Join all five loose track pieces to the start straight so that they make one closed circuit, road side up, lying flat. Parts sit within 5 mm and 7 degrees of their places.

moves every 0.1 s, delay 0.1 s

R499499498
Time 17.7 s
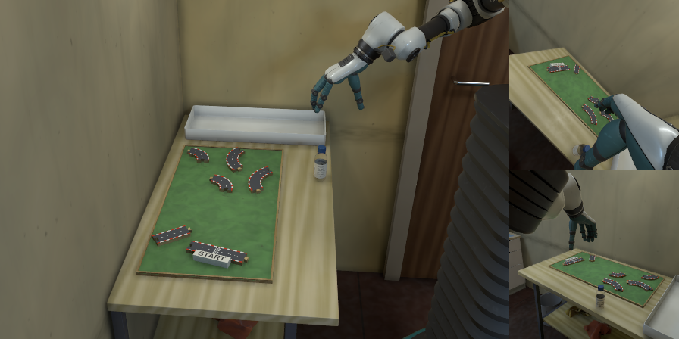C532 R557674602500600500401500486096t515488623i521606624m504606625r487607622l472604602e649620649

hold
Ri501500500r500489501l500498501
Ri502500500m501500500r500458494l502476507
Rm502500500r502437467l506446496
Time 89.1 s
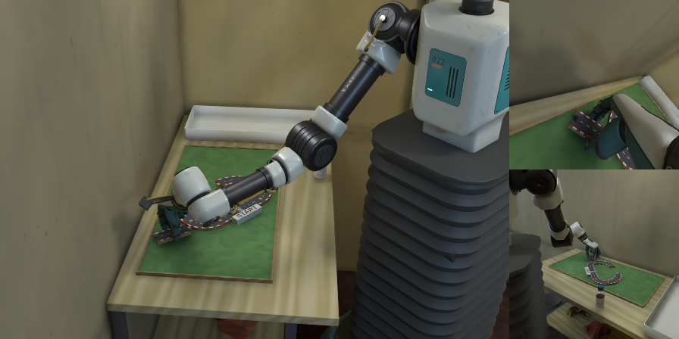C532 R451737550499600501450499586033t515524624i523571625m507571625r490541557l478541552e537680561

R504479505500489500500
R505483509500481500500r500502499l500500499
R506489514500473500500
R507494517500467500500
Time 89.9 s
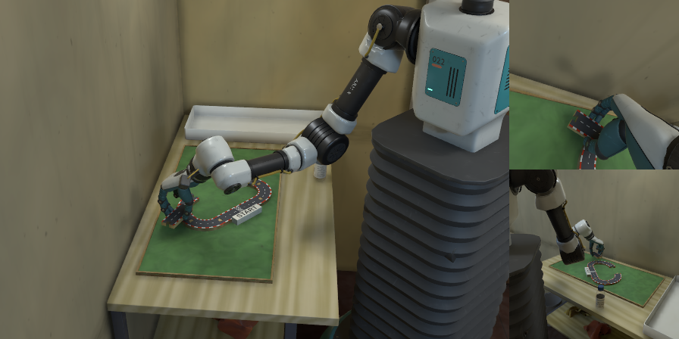C532 R454729560499600500408499539033t515524624i523571625m507571625r490543556l478542551e548690586

R509498520500464500500
R509498520500463500500
R509498520500463500500
R509498521499463500500
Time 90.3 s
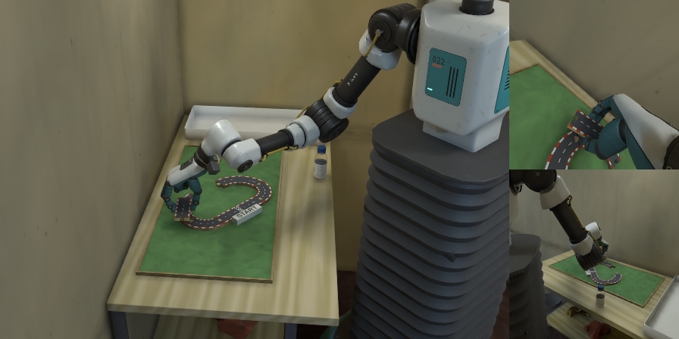C532 R457729567499600500400499491033t515524624i523571625m507571625r490543556l478542551e551687610

R509498521499463500500
R508498521500464500500
R508498520500464500500
R507498520500465500500
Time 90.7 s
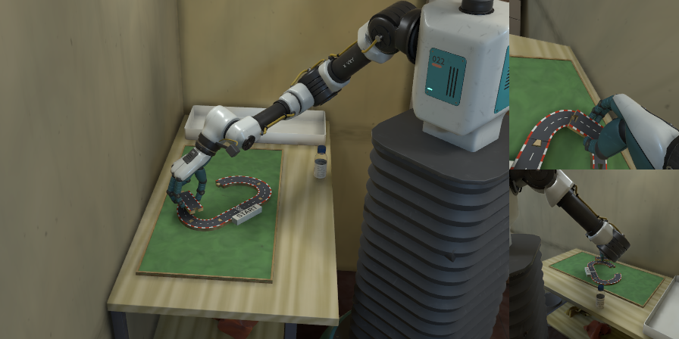C532 R460729575499600500416499445033t515524624i523571625m507571625r490543556l478542551e547672633

R507498520500466499500
R507499520500467499500
R506498519500468500500
R506498519500468500500
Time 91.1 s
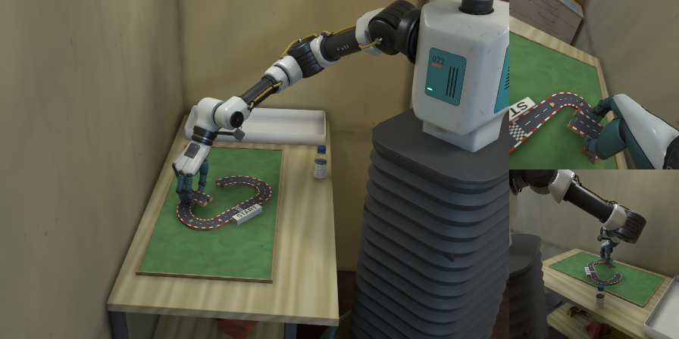C532 R463730583500600500449500414033t515524624i523571625m507571625r490543556l478542551e539655643

R507497518500467500500
R508497519499465499500
R509497519499463500500
R509498519499463500500
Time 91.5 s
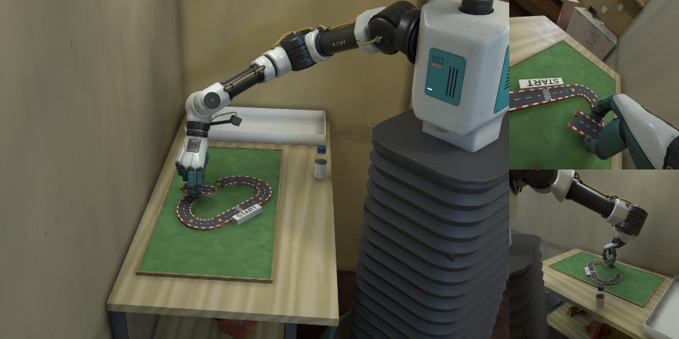C532 R465729590500600499490499400033t515524624i523571625m507571625r490543556l478542551e534650642

R509498519500463500500
R509498518501463499500
R509499517501463499500
R507502514501466500500
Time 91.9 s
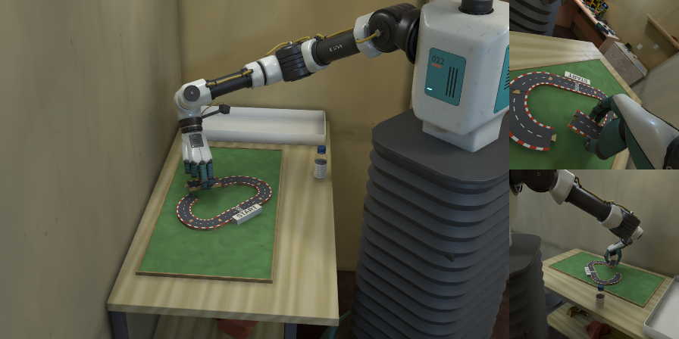C532 R468729598500600499537499407033t515524624i523571625m507571625r490543556l478542551e530655634

R506505511501471500500
R505507507501479500500
R504507504501486499500t503517496i500491498m499491497
R503507502501492500500
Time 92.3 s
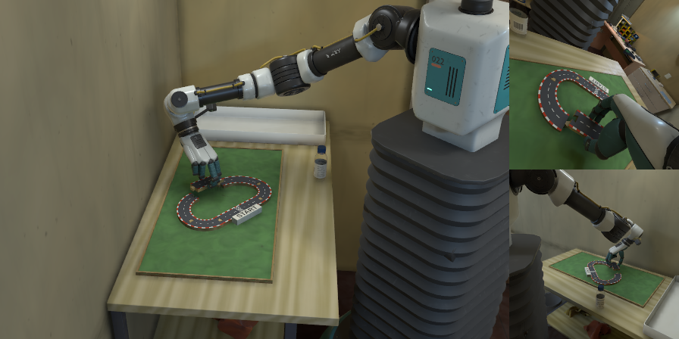C532 R469732602500600499567499426033t515524624i523571625m507571625r490543556l478542551e526661623

R502506500501496500500
R502504500
R501502500
R502500500
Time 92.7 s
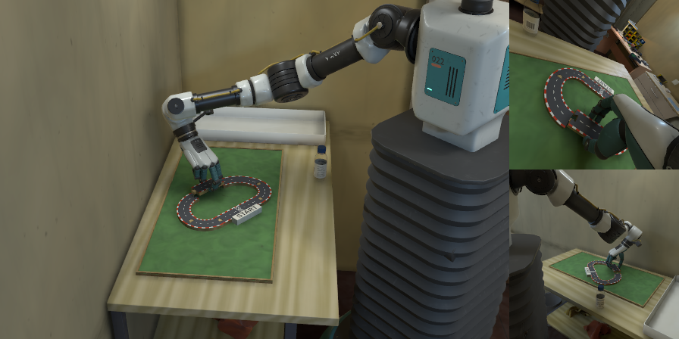C532 R469735602501600499571499430033t516524624i524571625m506571625r490543556l478542551e524663618

hold
hold
hold
Rt500517496m499492498
R501499499501499500500
